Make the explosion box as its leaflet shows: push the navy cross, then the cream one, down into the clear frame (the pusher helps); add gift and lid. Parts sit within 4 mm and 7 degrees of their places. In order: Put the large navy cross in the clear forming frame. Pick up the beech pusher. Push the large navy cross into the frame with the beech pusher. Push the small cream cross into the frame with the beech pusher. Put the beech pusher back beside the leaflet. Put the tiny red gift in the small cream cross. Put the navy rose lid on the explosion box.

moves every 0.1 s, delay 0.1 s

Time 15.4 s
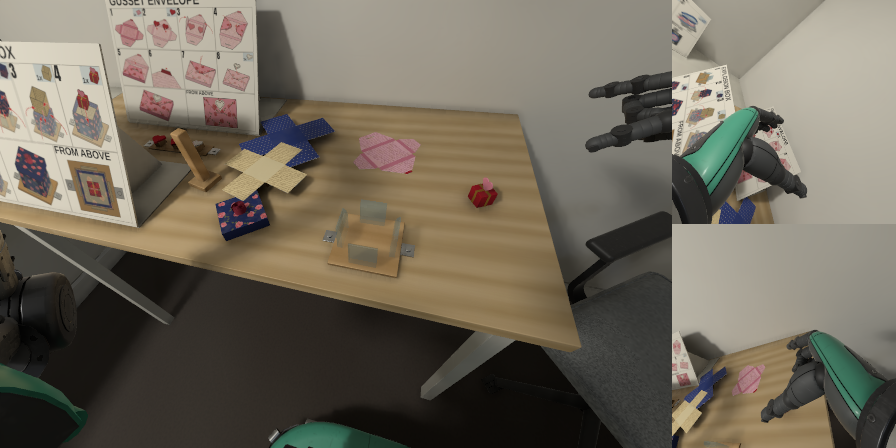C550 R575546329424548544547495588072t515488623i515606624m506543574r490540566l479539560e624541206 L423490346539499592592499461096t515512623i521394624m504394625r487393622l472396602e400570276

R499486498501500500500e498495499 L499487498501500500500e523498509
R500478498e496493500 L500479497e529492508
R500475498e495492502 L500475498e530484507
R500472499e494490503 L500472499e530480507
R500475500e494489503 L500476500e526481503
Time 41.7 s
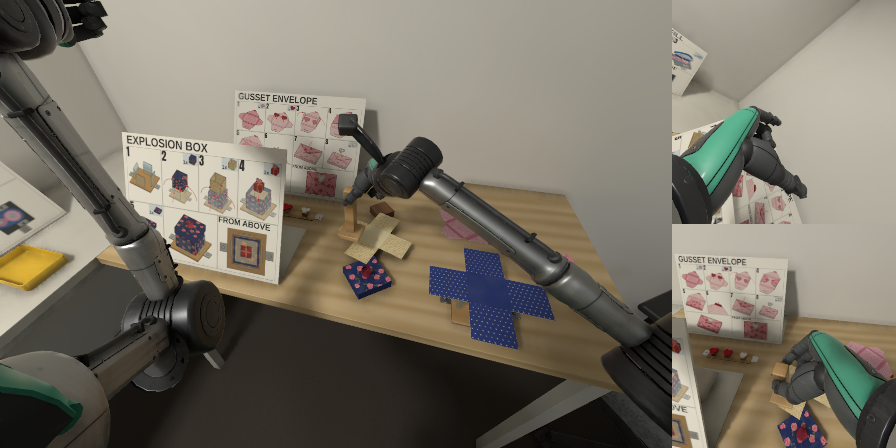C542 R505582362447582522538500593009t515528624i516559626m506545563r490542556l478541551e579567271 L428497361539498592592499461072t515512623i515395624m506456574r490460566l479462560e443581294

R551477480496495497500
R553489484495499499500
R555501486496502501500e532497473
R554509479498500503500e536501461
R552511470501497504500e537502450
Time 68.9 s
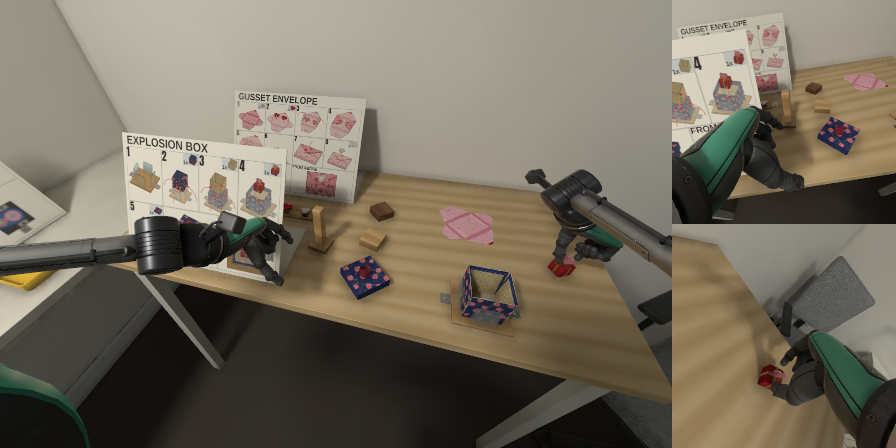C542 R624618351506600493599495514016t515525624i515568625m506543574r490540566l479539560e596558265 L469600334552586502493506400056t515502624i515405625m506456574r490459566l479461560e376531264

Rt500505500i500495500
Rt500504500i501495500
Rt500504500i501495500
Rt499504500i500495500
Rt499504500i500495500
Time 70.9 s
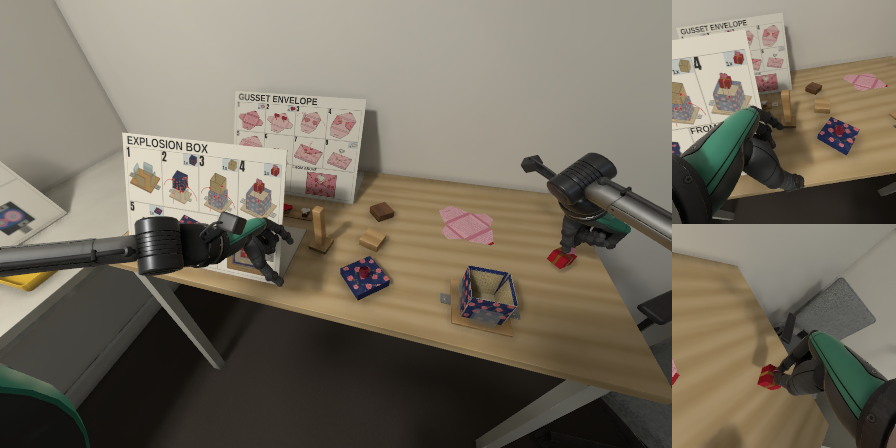C542 R614604347508600496594494532000t515539625i516552626m506544569r490541561l478540555e605555258 L469600334552586502493506400056t515502624i515405625m506456574r490459566l479461560e376531264

R457468482499476500500
R458462483499476501500
R458461483499476501500
R458470483499476501500
R457485482499476500500
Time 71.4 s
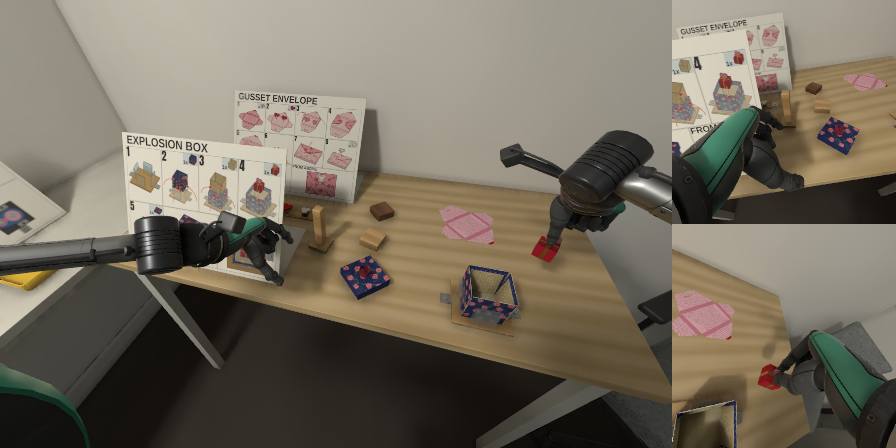C542 R589585336509600499568494573000t515539625i516552626m506544569r490541561l478540555e615550247 L469599334552586502493506400056t515502624i515405625m506456574r490459566l479461560e376531264

R458501483499477500500e505498491
R461516485499478501500
R468521487499481501500
R476520490500486501500
R485513494500492501500
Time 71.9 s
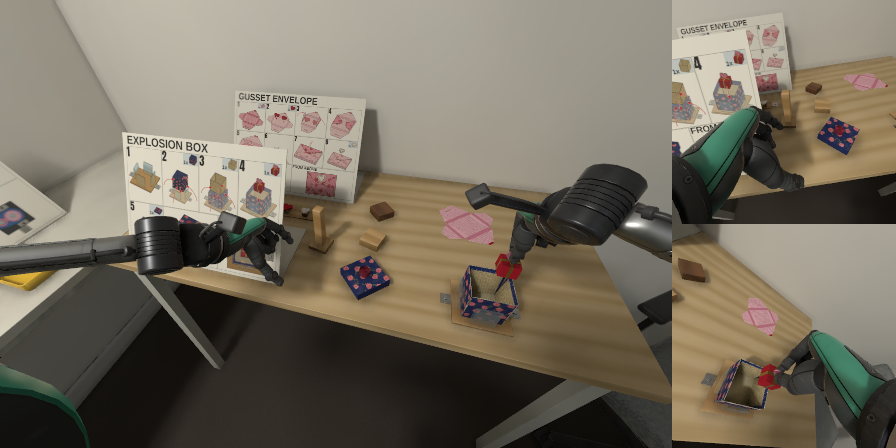C542 R572590329509600502539495592000t515539625i516552626m506544569r490541561l478540555e616551243 L469600334552586502493506400056t515502624i515405625m506456574r490459566l479461560e376531264

hold
R498501499500499500500
R500500500
hold
R500505500
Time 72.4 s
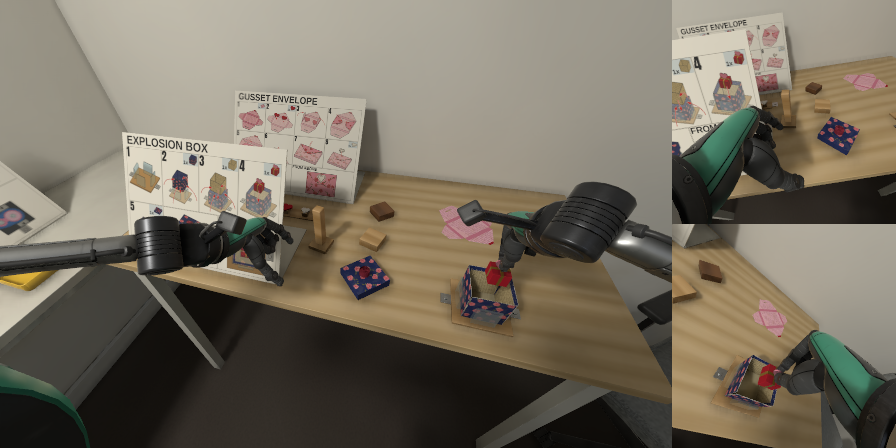C542 R569593328509600502535495594000t515539625i516552626m506544569r490541561l478540555e616553242 L469600334552586502493506400056t515502624i515405625m506456574r490459566l479461560e376531264

R500513500501501501500
R500522500501501502500
R501530500501501502500
R501534500501501501500
R500533500
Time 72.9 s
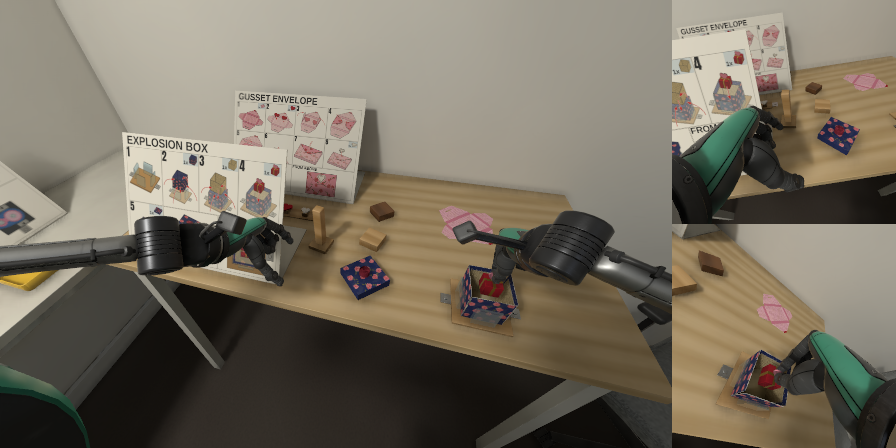C542 R569606328507600503536495593000t515539625i516552626m506544569r490541561l478540555e616557240 L469600334552586502493506400056t515502624i515405625m506456574r490459566l479461560e376531264

R500528500e498507499
R500522500
R500513500
R500505499
hold
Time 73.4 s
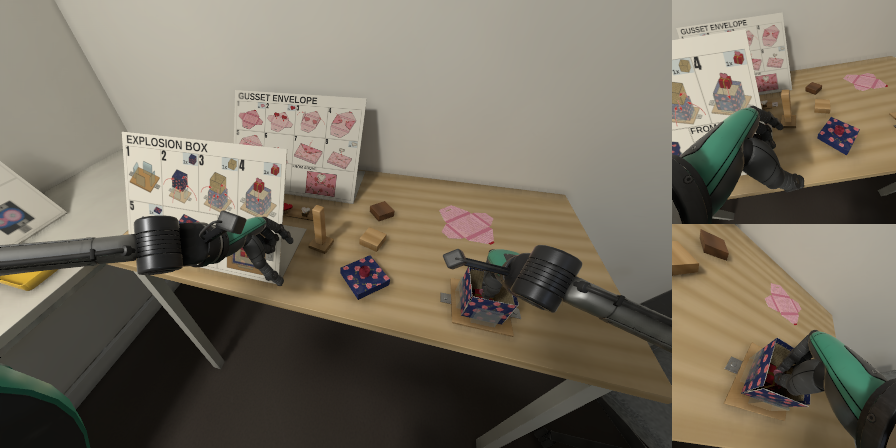C542 R569616328507600504536494593000t515539625i516552626m506544569r490541561l478540555e615560240 L469599334552586502493506400056t515502624i515405625m506456574r490459566l479461560e376531264

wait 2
Rt501503499i501497499
Rt500501500i500501500
Rt500499500
Rt500498500i500501500
Rt500497500i500502500
Rt500497500i499503500
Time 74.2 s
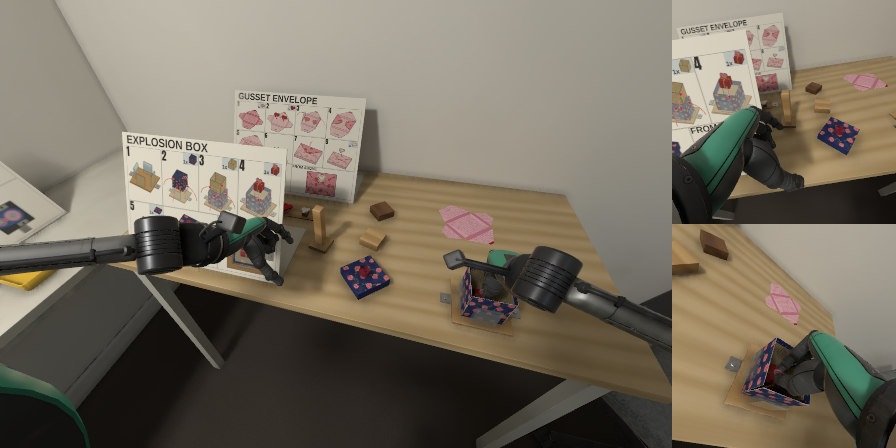C542 R569616328507600504536494593000t515538625i517554626m506544569r490541561l478540555e615560240 L469599334552586502493506400056t515502624i515405625m506456574r490459566l479461560e376531264

Rt500494500i499507500m500500502r500500502l500500501
Rt500496500l501499503
Rm500500502r500500502
Rm500500502r500500502l501499503
Rm500500502r500500502
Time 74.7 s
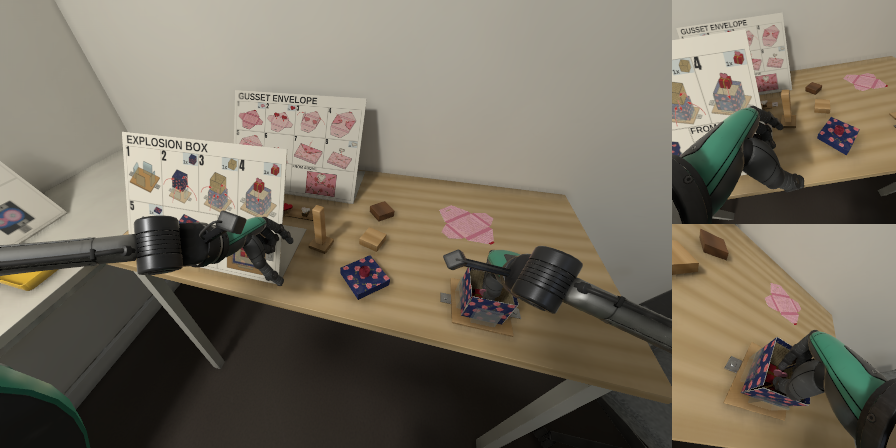C542 R569616328507600504536494593005t515532625i516561626m507544572r490541564l479539558e615560240 L469599334552586502493506400056t515502624i515405625m506456574r490459566l479461560e376531264

Rm500500502r500500502l500500501
Rm500500502
Rr500499501
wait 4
R500495500
R500487499
R500478499
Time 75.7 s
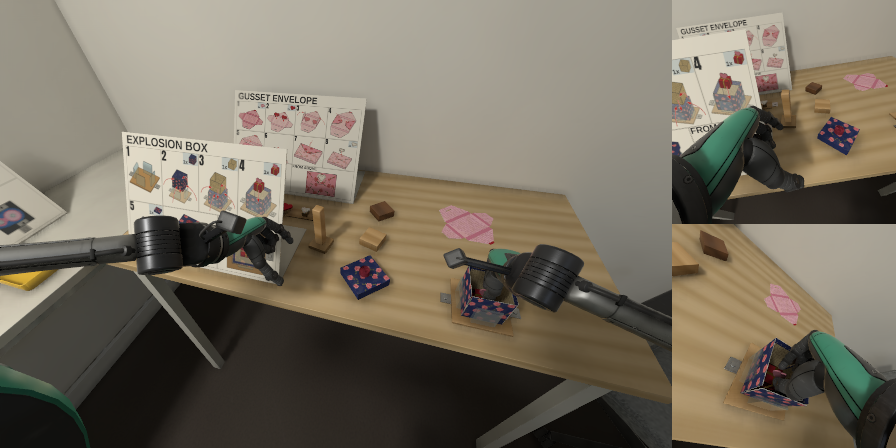C542 R569614328507600504536494593005t515532625i516561626m507544574r490540566l479539559e615560240 L469599334552586502493506400056t515502624i515405625m506456574r490459566l479461560e376531264

R499472498
R499472498
R500477499
R500485500
R500493500
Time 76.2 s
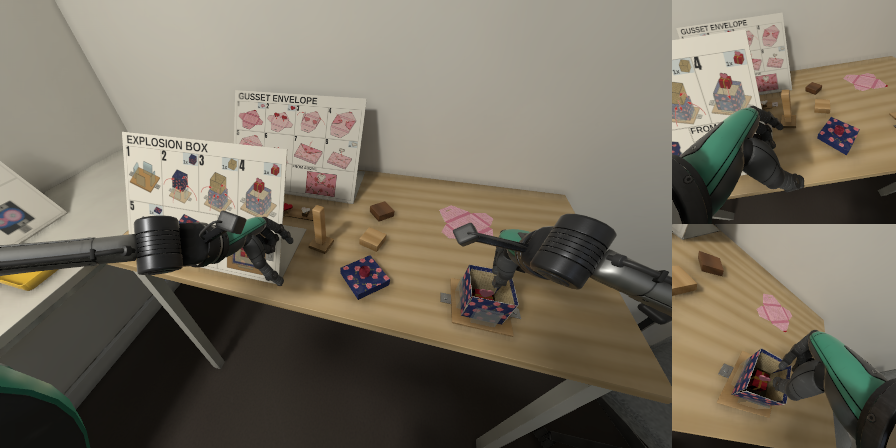C542 R569601327507600504536494593005t515532625i516561626m507544574r490540566l479539559e616556240 L469599334552586502493506400056t515502624i515405625m506456574r490459566l479461560e376531264

hold
hold
R493492501502503502500t500499499i499501499
R483486503503506504500t500493499i499507499e495499512
R468486507505511508500t500488500i499512500
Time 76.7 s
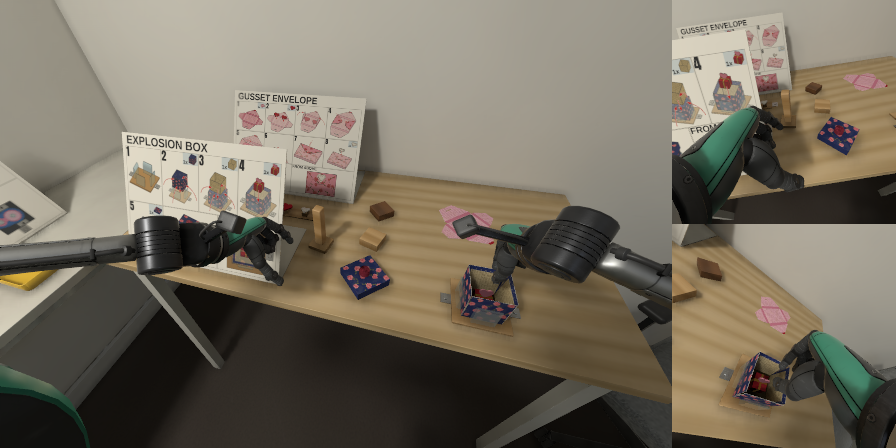C542 R567598327505600505539493592006t515532624i515562625m507544574r490540566l479539559e616556241 L469599334552586502493506400056t515502624i515405625m506456574r490459566l479461560e376531264

R455491510507516511500t501484500i500516500
R446499515507519513500t500483500i500517500
R443505519507521514500t500482500i500517500e458522540
R441512519507521514500t500482500i500517500e452522536
R442517518508520513500t500483500i500516500e449523529
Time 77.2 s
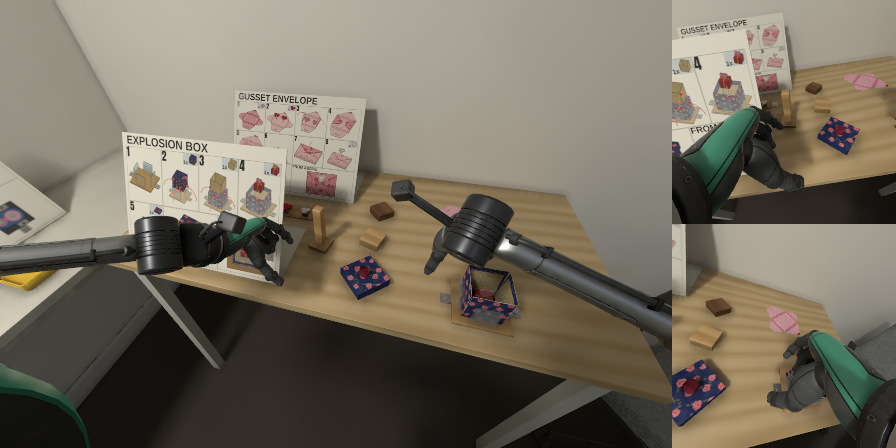C542 R540597335486597519568496573044t515507625i515588626m507544574r490540566l479539559e601564257 L469599334552586502493506400056t515502624i515405625m506456574r490459566l479461560e376531264

R445523513510519512500t500484498i500515498e451524520
R450526509512517510500e455523511
R462523505510513507500e464519505
R474517502508509505500e475513502
R487509501
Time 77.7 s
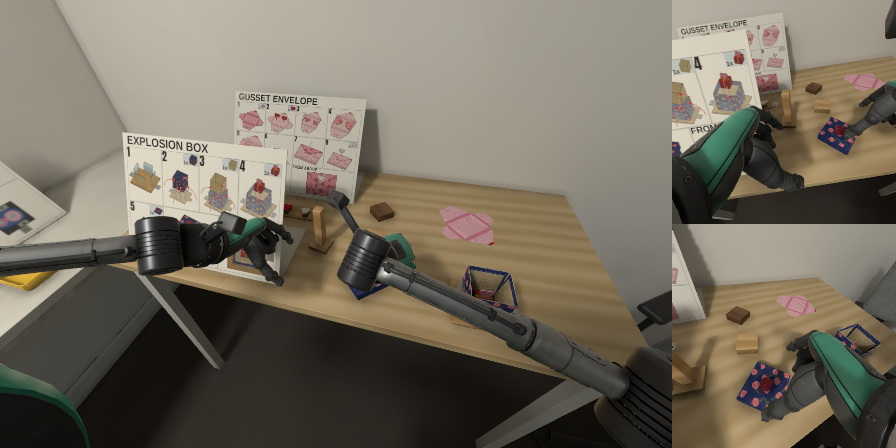C542 R514608341478589540587500549070t515488623i515603625m507544574r490540566l479539559e576575267 L469600334552586502493506400056t515502624i515405625m506456574r490459566l479461560e376531264

R496503500
hold
hold
hold
hold
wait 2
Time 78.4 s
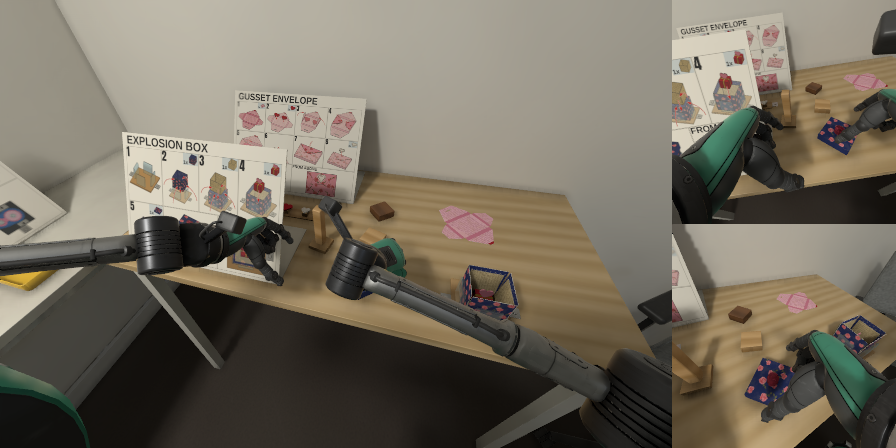C542 R511610341477587543588500547071t515488623i515603625m507544574r490540566l479539559e573577267 L469599334552586502493506400056t515502624i515405625m506456574r490459566l479461560e376531264

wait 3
R499508504
R497518508
R496525508
R497526506
R499524503
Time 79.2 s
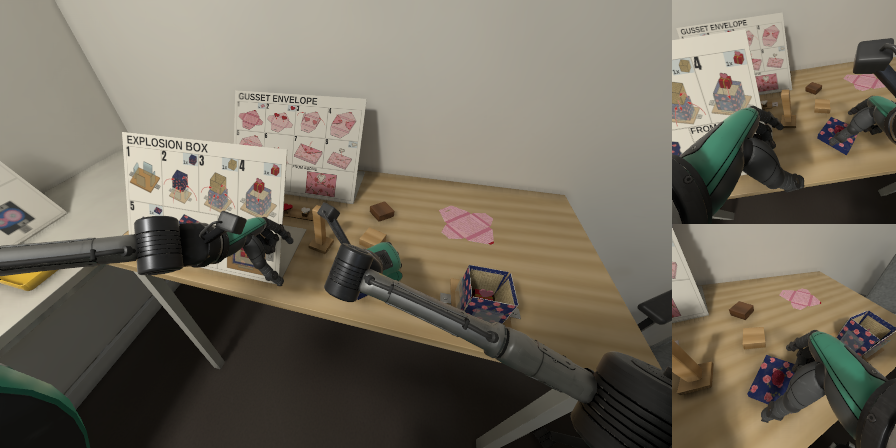C542 R510617344477588543588500547071t515488623i515603625m507544574r490540566l479539559e571579266 L469599334552586502493506400056t515502624i515405625m506456574r490459566l479461560e376531264

R500519501e498503498
R500510499
R500503500
hold
hold
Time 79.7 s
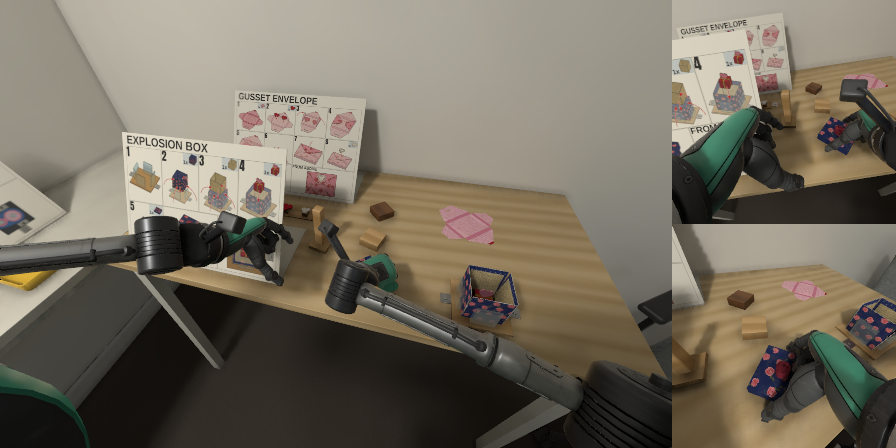C542 R510625345477587543588500547071t515488623i515603624m507544574r490540566l479539559e569580265 L469599334552586502493506400056t515502624i515405625m506456574r490459566l479461560e376531264

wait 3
Rt500508502i500497501
Rt500511502i500495501
Ri500495501
Rt500505500i500496500
Rt500504500i500496500
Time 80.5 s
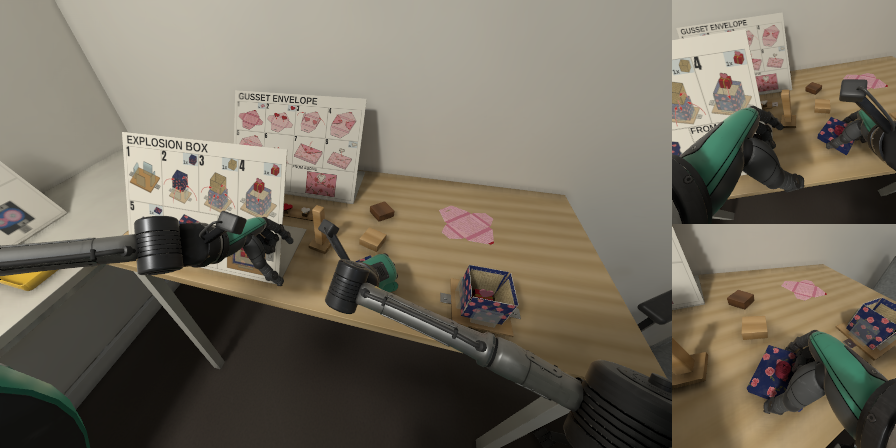C542 R510625345477587543588500547056t515499625i515596626m507544574r490540566l479539559e569580265 L469599334552586502493506400056t515502624i515405625m506456574r490459566l479461560e376531264

Rt500504500i500496500
Rt500502500i500499500
Rt500504501i500497501
Rt500508501i500492501m500500497r500500497l500500498
Rt501511501i501488502l501500497
Ri501489501m500500497r500500497
Rt500511500m500500497r500500497l501501497
Rm500500497r500500497
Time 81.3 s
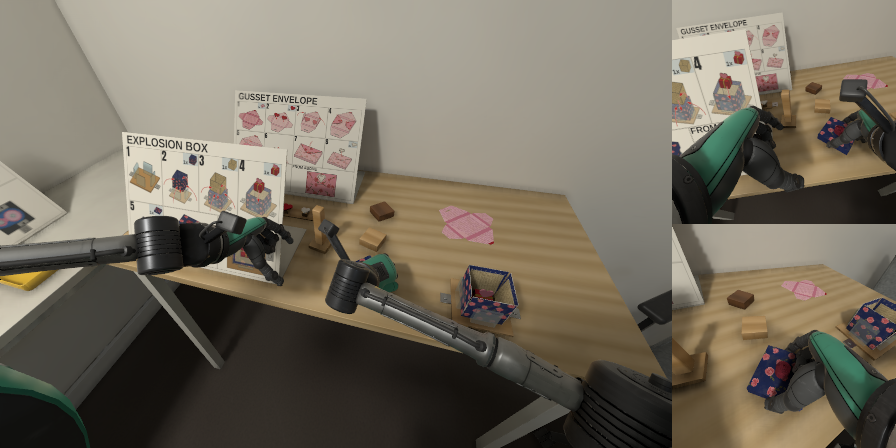C542 R510625345477587543588500547052t515501625i515593626m507544570r490540562l479539556e569580265 L469599334552586502493506400056t515502624i515405625m506456574r490459566l479461560e376531264

Rm500500497r500500497l500500498
Ri500490501m500500497r500501497l500500498
R501498499
R501488499t501510501m500500497r500501498l500501498
R504478499500499500500
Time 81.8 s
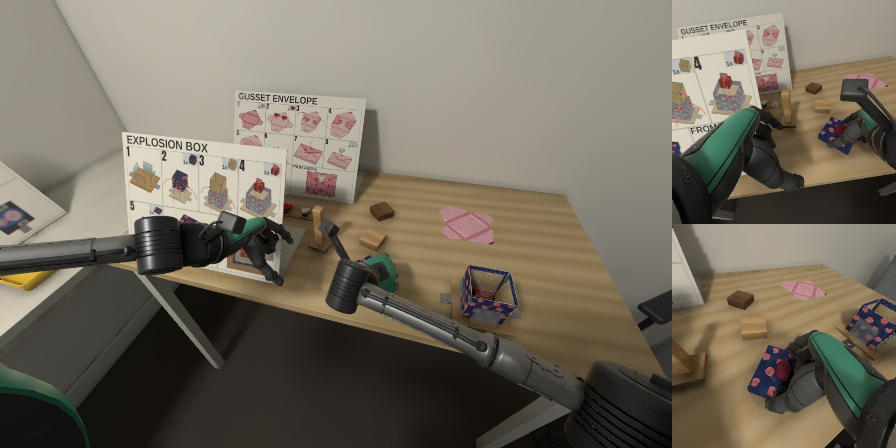C542 R510623344477587543588500547052t515502625i515593626m507544566r490541558l478540553e570580265 L469599334552586502493506400056t515502624i515405625m506456574r490459566l479461560e376531264

R514469496500494499500
R527464492500489497500m500501498r500501499l500501499e540485495
R541466489499483496500e555480486
R550472487499479495500e563477473
R555476485501478495500r499501499e563474463
